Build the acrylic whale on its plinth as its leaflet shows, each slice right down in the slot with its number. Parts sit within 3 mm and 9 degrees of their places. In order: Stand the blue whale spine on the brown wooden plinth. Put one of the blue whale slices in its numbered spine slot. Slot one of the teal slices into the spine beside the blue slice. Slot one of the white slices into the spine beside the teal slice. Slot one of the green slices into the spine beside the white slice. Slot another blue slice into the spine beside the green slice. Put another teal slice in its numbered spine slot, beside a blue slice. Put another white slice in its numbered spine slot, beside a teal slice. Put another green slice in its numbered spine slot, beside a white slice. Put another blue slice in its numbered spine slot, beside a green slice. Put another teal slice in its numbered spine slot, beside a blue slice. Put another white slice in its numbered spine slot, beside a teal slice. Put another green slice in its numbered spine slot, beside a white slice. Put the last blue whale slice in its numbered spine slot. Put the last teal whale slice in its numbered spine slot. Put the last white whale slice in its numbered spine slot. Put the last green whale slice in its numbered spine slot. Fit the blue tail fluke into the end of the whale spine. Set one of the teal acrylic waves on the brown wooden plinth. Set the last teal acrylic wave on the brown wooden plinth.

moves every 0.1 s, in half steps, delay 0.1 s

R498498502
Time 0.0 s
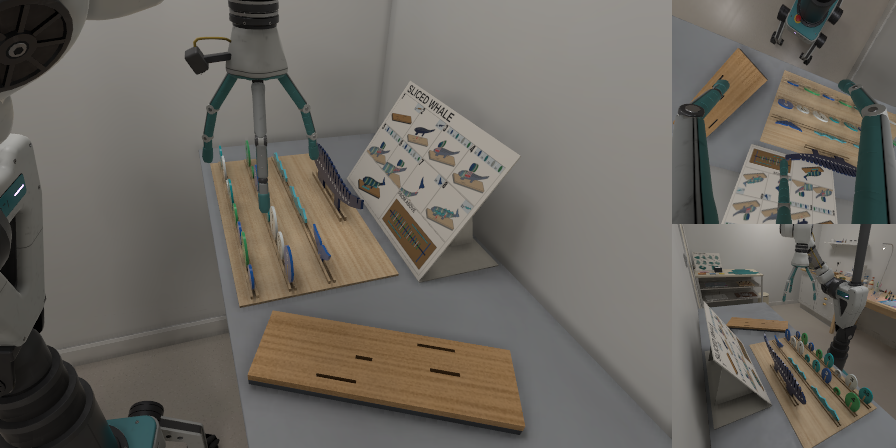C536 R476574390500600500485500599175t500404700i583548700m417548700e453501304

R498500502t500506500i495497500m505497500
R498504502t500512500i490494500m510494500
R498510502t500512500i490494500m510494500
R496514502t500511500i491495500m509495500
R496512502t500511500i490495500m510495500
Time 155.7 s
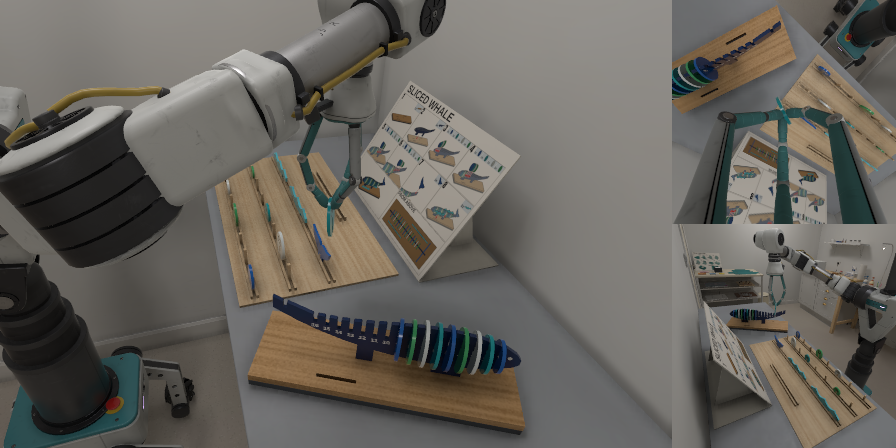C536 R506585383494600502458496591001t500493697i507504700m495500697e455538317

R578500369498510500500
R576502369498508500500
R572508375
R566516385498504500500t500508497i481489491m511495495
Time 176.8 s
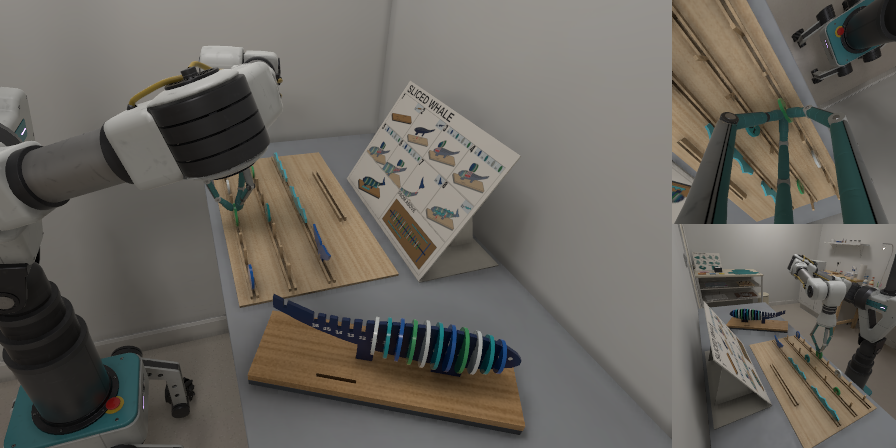C536 R452625442500600500425500566001t500494698i509505699m496502699e468541356

hold
R498480500
R498460500
R498426500
R498398500e480456488
R502374496e474446484
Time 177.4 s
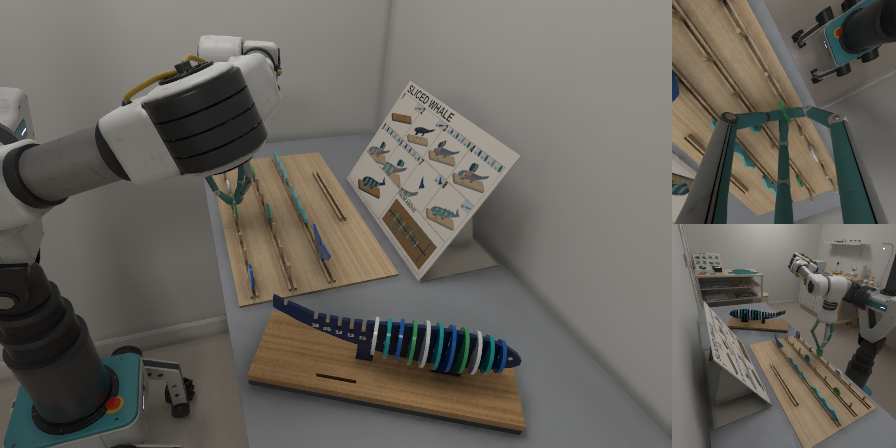C536 R452617442500600500425500566001t500494698i509505699m496502699e466537354

R508362488
R518364472500504500500
R531376452498506500500
R547400431500510500500
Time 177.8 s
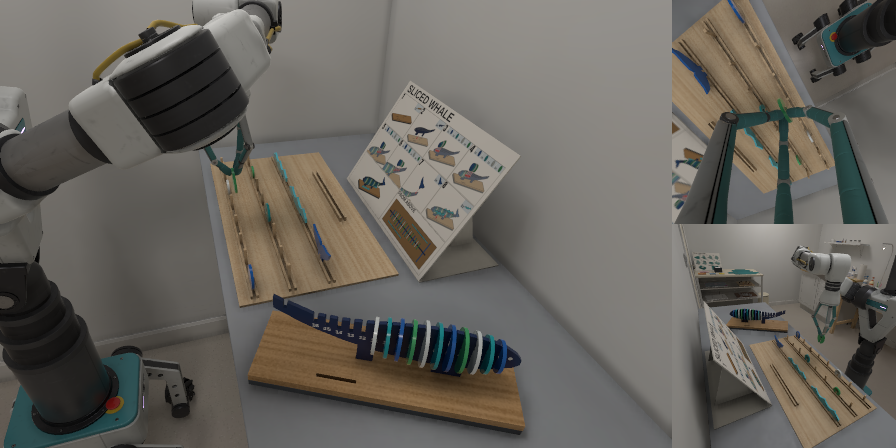C536 R455597439500600501426500567001t500494698i509505699m496502699e462529350

R561428411500512502500
R573456397500518502500
R582476385500520502500
R584490379498522502500e481530400
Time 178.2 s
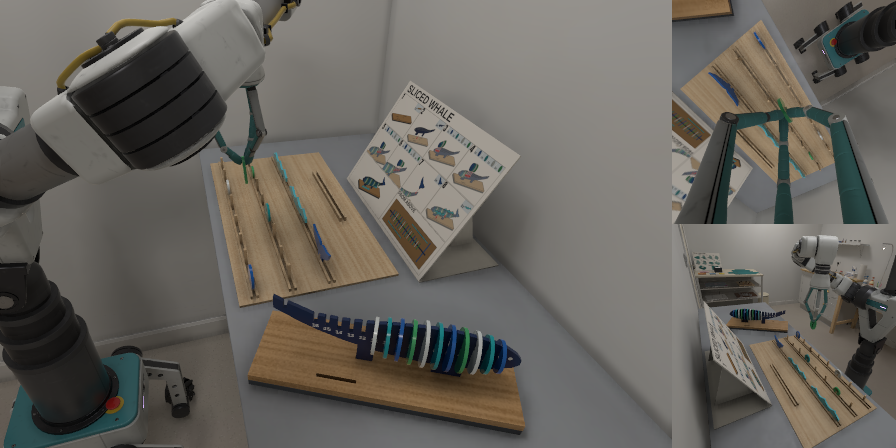C536 R463589427499600501430499572001t500494698i509505699m496502699e460529340

R584496377498522502500e477532400
R586498377498522504500e475532406
R586498377498522504500
R586498377498522504500
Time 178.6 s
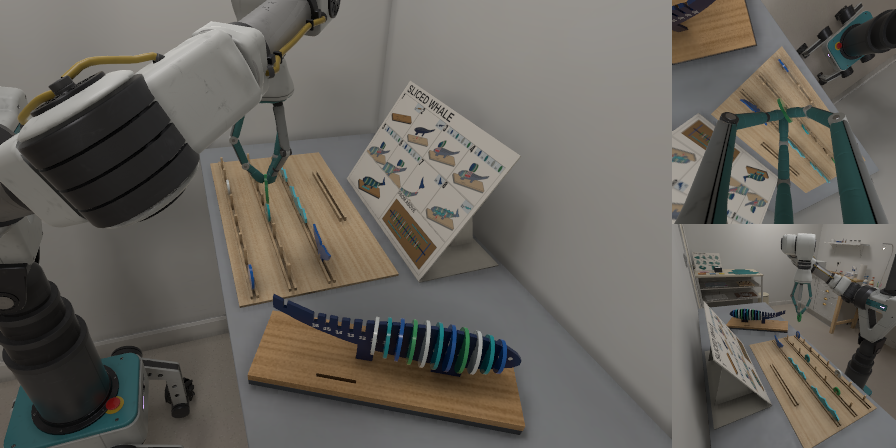C536 R478588406497600501440497580001t500494698i509505699m496502699e456535322

R586498377498522502500
R586498377498524502500
R586498375498524502500
R586498375498524502500
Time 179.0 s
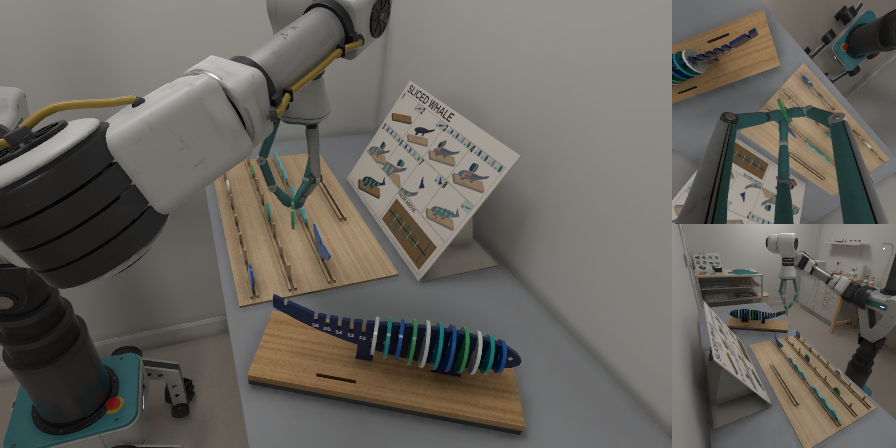C536 R492588387495600501450497587001t500494698i509505699m496502699e452540312

R586498375498522502500e481520460
R586500375498520502500e482514468
R586502377498518500500
R582510383
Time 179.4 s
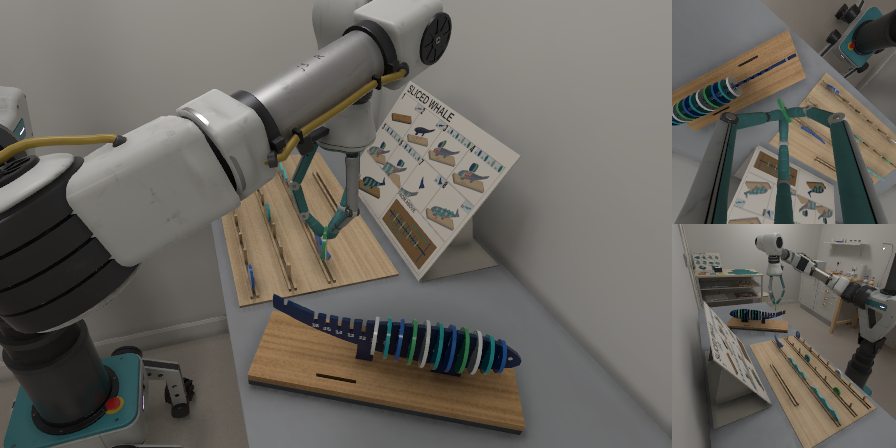C536 R505588368494600502460496592001t500494698i509505699m496502699e450542306

R573518393498508500500
R557528415
R541534439
R522530464
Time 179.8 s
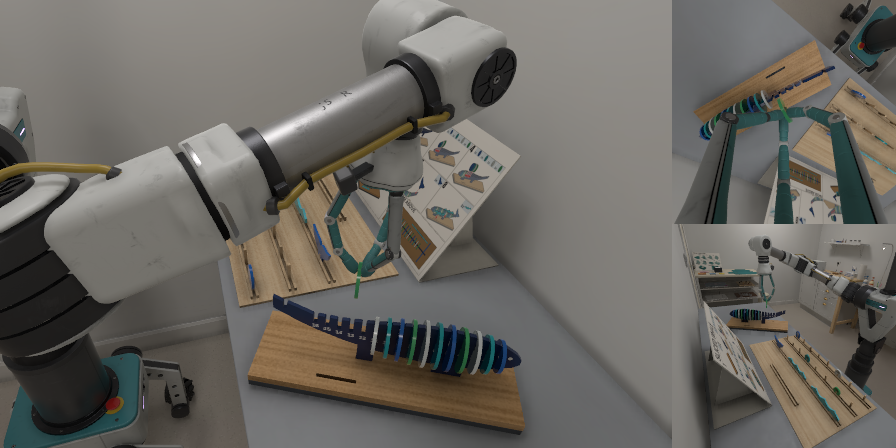C536 R515592354493600502464496593001t500494698i509505699m496502699e449545304

R510522482
R502512494
R498506500500500498500
hold
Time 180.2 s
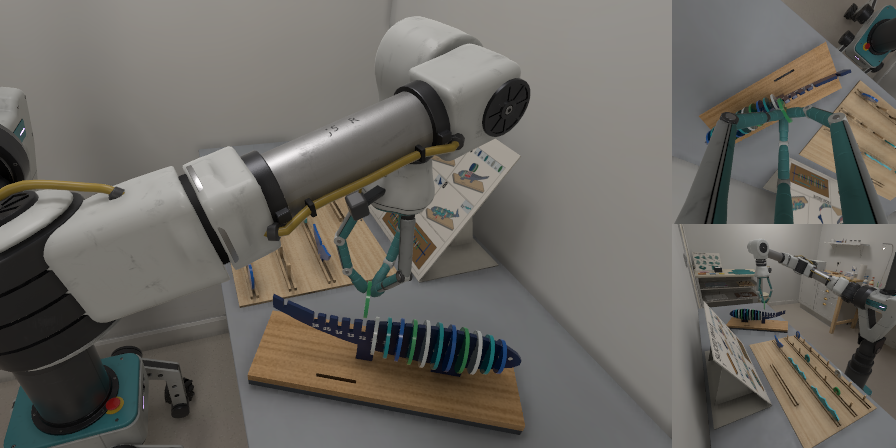C536 R517595351494600501464497593001t500494698i509505699m496502699e449547304

R498498502
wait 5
R496496502
hold
hold
R496508502500502500500
R496520502500504500500
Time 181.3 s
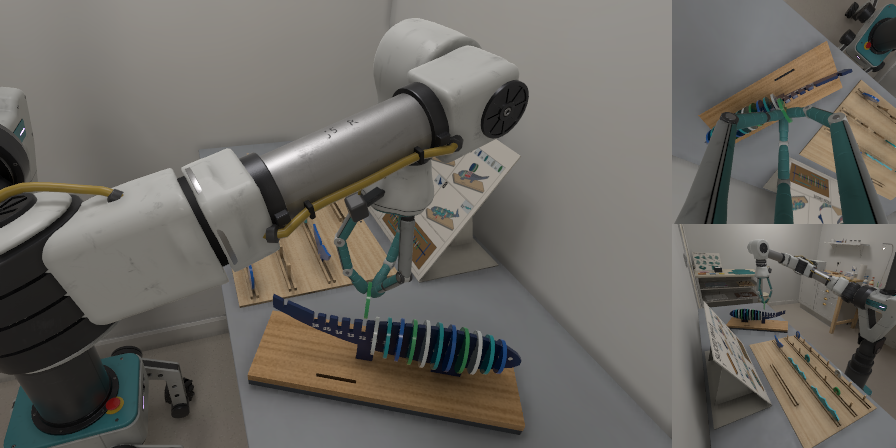C536 R517595352494600501464496593001t500494698i509505699m496502699e449547303

R496532502
R496540502
R496542502
R496544502
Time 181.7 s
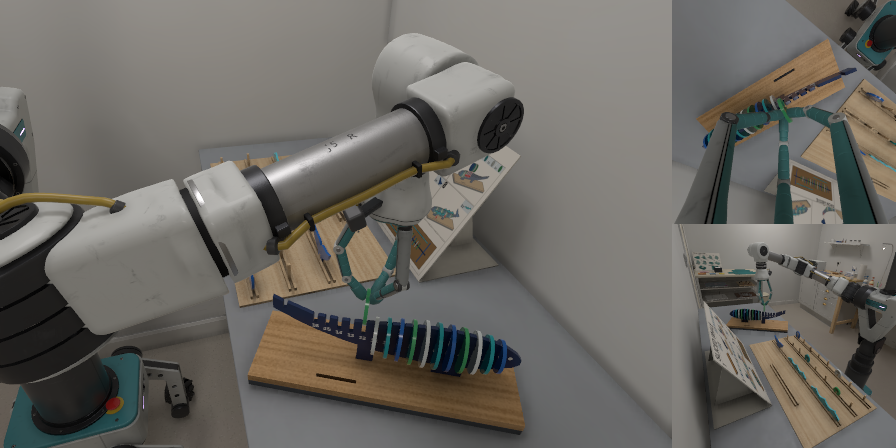C536 R517600352494600502465496594001t500494698i509505699m496502699e449549302

R496542502
R496538502
R496530502
R498520502
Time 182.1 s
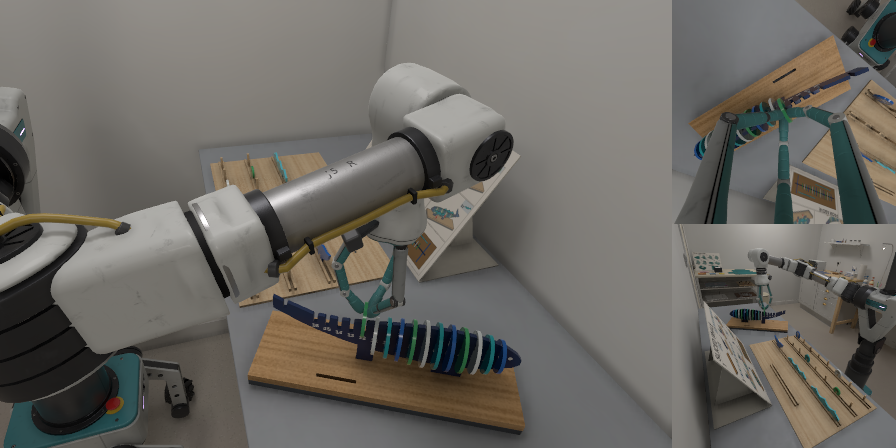C536 R517607352494600502465496594001t500494698i509505699m496502699e449552301

R498512502
hold
hold
hold
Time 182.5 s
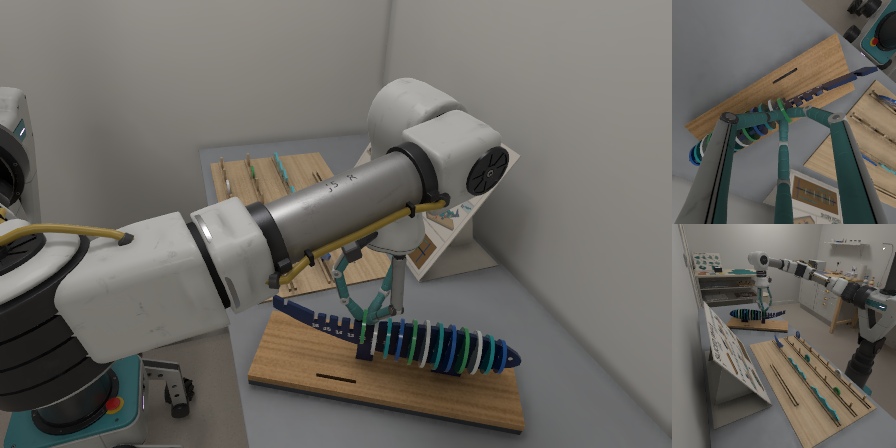C536 R517609352494600502465496594001t500494698i509505699m496502699e449552300

hold
R496496502t500505498i491495497m508496497
R496494502t500499500i500500501m500500501
R496488502i501500500m499500500
R496484502t500499500i501501500m499501500
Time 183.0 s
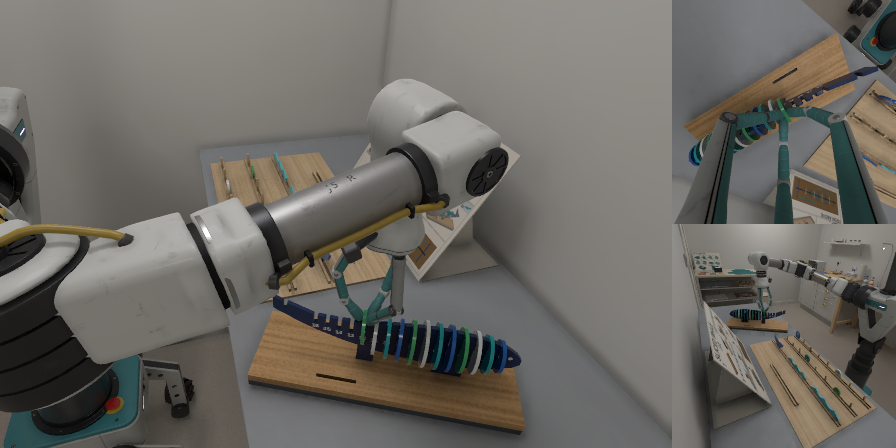C536 R517609352494600502465496594002t500493698i510505700m495502699e449552300

R498482502t500498500i501501499m498501499
R498484502i502501499m498502499
R498488502t500495500i503502499m494504500
Rt500495501m494504501
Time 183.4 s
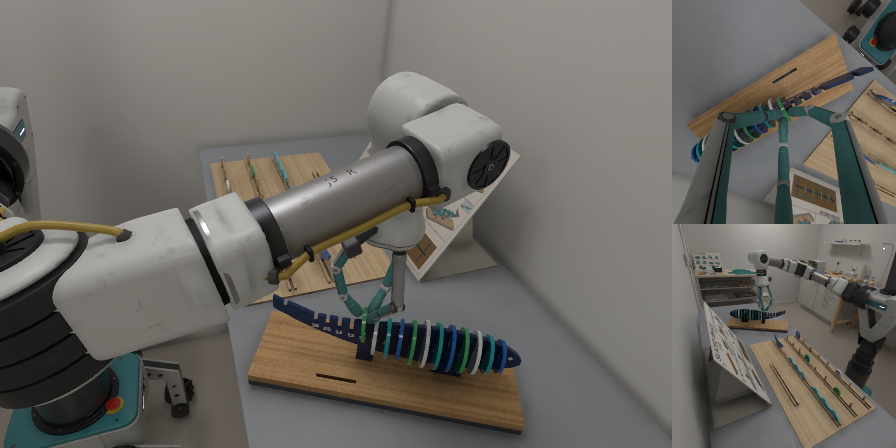C536 R517607352494600502465496594008t500491698i512507699m493504698e449552301

Rt500495501i501500500
hold
Rm499501500
hold
R496494500t500497500i502502500m497502500
R496482502t500491500i507505500m493505500
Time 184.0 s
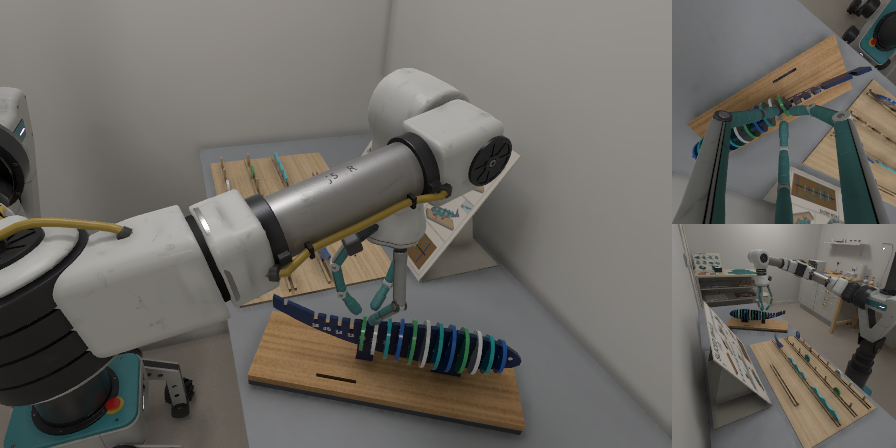C536 R517607352494600502465496594018t500485699i514507699m487507699e449552301

R492466506t500486500i511507500m488507500
R476454520500496498500e496478504
R453450539500492498500t500495500e492478500
R425458561500484498500
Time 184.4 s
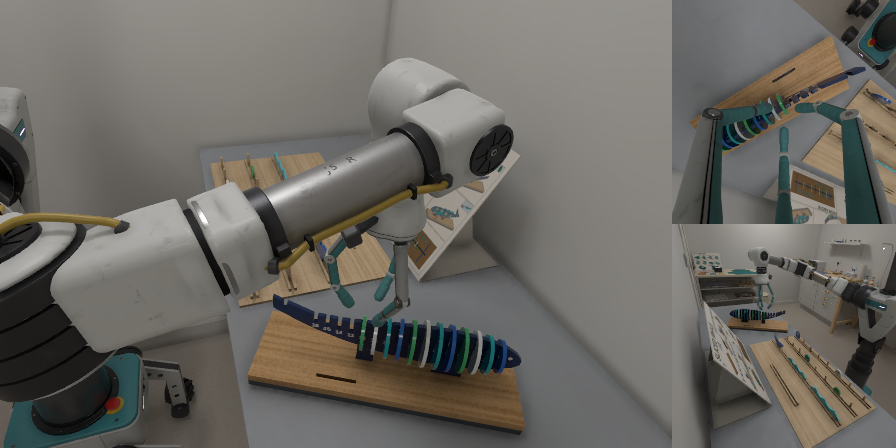C536 R516603353494600502465496593045t500471699i524514699m475514699e448549301

R403468581500476496500
R389480594500470496500
R381488600500468496500
R377494604500466498500
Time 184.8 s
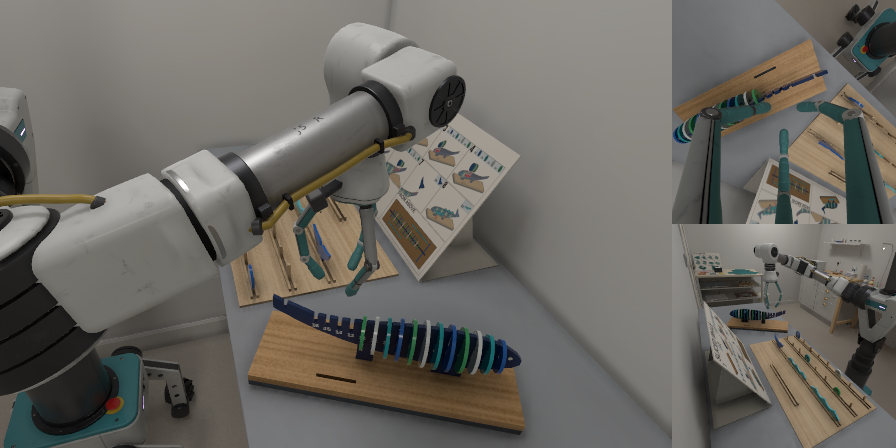C536 R502598364497600501454498589046t500471699i525515699m474515699e447547300

R377498602500466498500e504490508
R377504602500464498500e508484516
R381512600500466498500
R389532594500466498500
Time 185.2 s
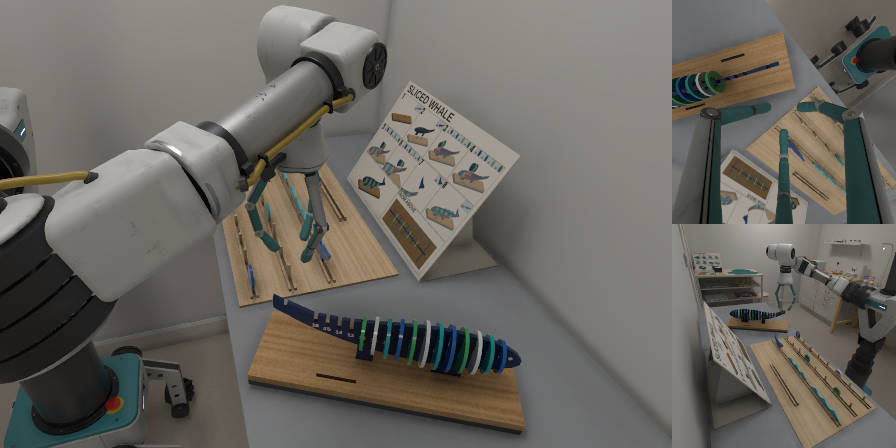C536 R485598380499600500439499579046t500471699i525515699m474515699e448545303

R401556583500470498500
R423580563500476498500
R445596543502484500500
R468594526502490500500
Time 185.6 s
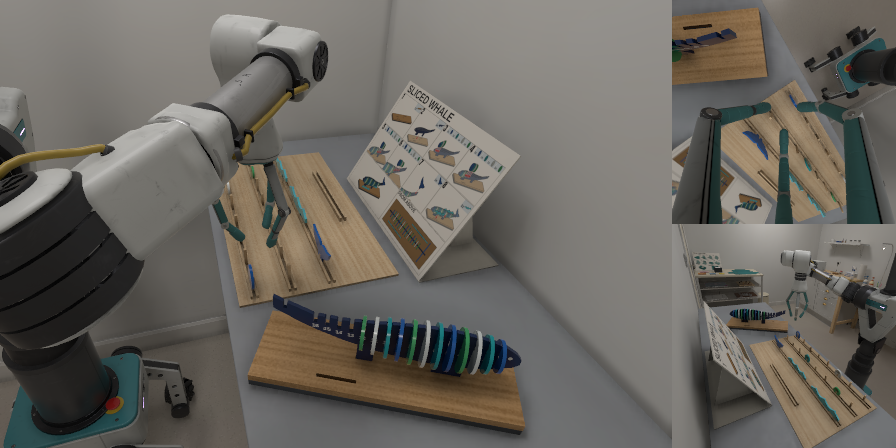C536 R471607392500600499427501569046t500471699i525515699m474515699e451546307

R482582512e506530492
R492560504
R494538502
hold
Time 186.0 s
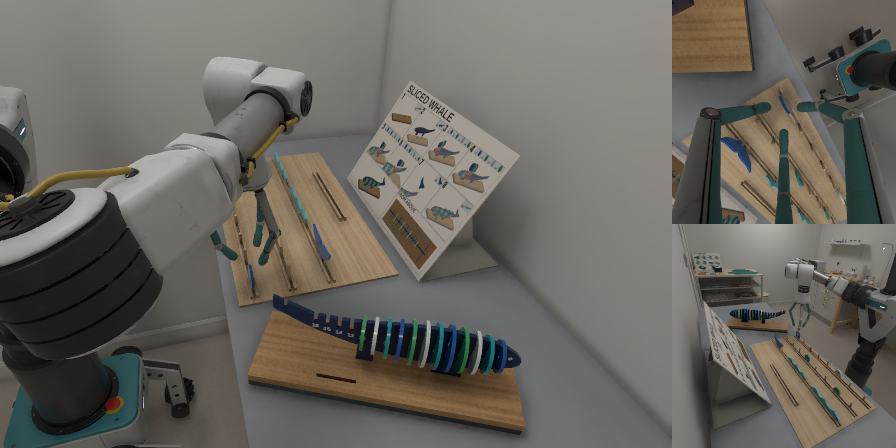C536 R468619394500600500425500566046t500471699i525515699m474515699e453549307

R498508502
hold
hold
hold
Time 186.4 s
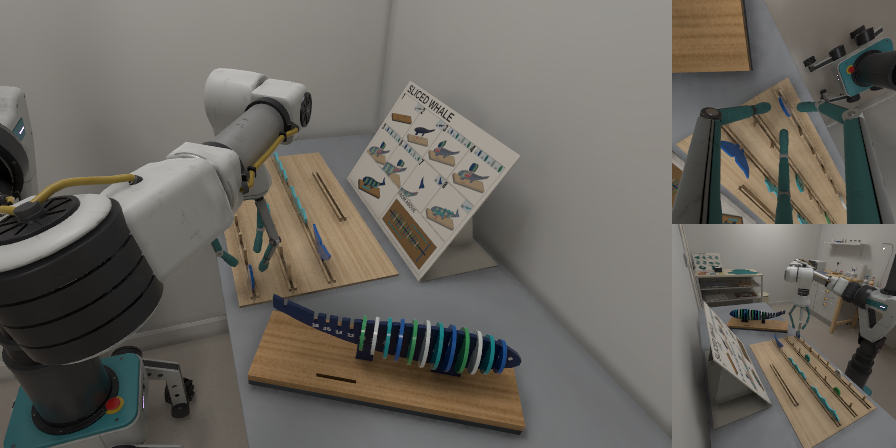C536 R468621394500600500425500566046t500471699i525515699m474515699e453549307

R498508502t500503500i498499500m502499500
R498518502t500505500i496498500m504498500
R498526502t500505500m504498500
R498526502t500505500i496498500m504498500
R498520502t500505500i496498500m504498500
